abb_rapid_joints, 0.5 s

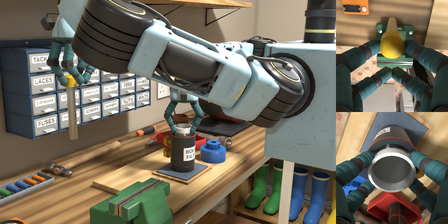R joints 92 31 -88 106 -87 92 -138, 431 -68 162, 0 0 -100, 84 53 0, 38, tips 19 -27 130, 19 28 131, -19 27 131, -19 -27 131. L joints 125 56 -99 89 -70 110 -51, 467 304 350, 0 -1 -100, 5 -100 1, 22, tips 19 19 131, 19 -19 131, -19 -6 127, -19 6 127. Torso joints 730. Base. Camera -144 830 474, 56 -79 -24, -82 -58 1
T_ROB_R: MoveAbsJ [92.5,31.3,-88.2,105.8,-87.4,92.3,-137.8], vmax, fine, tool0;
T_ROB_R: g_MoveTo 38.4;
T_ROB_R: Set_thumb [19.4,-27.0,130.1];
T_ROB_R: Set_index [18.6,27.6,130.7];
T_ROB_R: Set_middle [-18.6,27.4,130.7];
T_ROB_R: Set_ring [-18.6,-27.4,130.7];
T_ROB_L: MoveAbsJ [125.4,55.6,-99.1,89.3,-69.8,109.9,-51.4], vmax, fine, tool0;
T_ROB_L: g_MoveTo 21.6;
T_ROB_L: Set_thumb [18.9,19.0,130.6];
T_ROB_L: Set_index [18.6,-18.8,131.0];
T_ROB_L: Set_middle [-18.6,-6.3,126.7];
T_ROB_L: Set_ring [-18.6,5.9,126.8];
Set_torso [729.7];
Set_base [0.0,0.0,0.0];

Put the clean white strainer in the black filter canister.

T_ROB_R: MoveAbsJ [92.2,31.3,-88.3,105.8,-87.5,92.1,-137.8], vmax, fine, tool0;
T_ROB_R: g_MoveTo 25.8;
T_ROB_R: Set_thumb [19.2,-28.2,130.2];
T_ROB_R: Set_index [18.6,28.7,130.7];
T_ROB_R: Set_middle [-18.6,28.4,130.8];
T_ROB_R: Set_ring [-18.6,-28.5,130.8];
T_ROB_L: MoveAbsJ [125.4,55.6,-99.1,89.2,-69.8,110.0,-51.3], vmax, fine, tool0;
T_ROB_L: g_MoveTo 6.8;
T_ROB_L: Set_thumb [18.9,5.8,125.7];
T_ROB_L: Set_index [20.6,1.2,123.0];
T_ROB_L: Set_middle [-18.6,-0.5,124.1];
T_ROB_L: Set_ring [-18.6,-0.2,123.7];
Set_base [0.1,0.1,0.0];
